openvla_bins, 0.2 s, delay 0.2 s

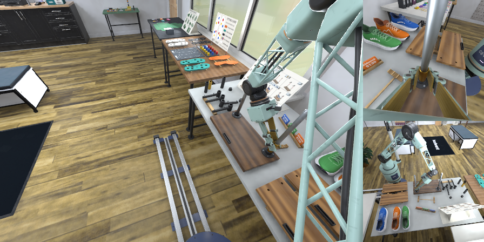R 496 129 720, 38 92 12, -84 40 -36, 28. Base. Head 37 48. Camera 731, 0 -67 -74

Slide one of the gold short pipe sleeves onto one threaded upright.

129 128 128 128 129 127 0 128 128 128 128 128
